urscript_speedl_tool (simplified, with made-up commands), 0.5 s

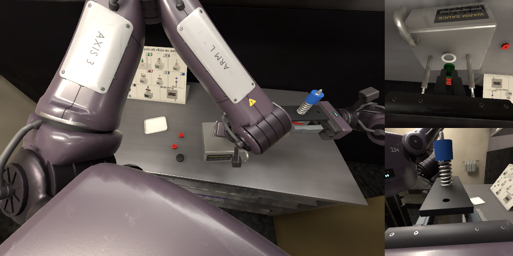R 290 315 256, -100 3 -2, -3 0 100, 48. L 135 433 302, 8 82 57, -99 -1 15, 9. Base. Camera 607, 0 81 59, 100 0 0

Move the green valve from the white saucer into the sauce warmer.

right: speedl(in_tool([0.000, 0.002, 0.002, 0.00, 0.00, 0.00]), a=5)
right: rq_move(186)
left: speedl(in_tool([-0.024, -0.004, 0.036, -0.01, -0.01, 0.00]), a=5)
left: rq_move(255)
set_base([0.000, 0.000, 0.000])
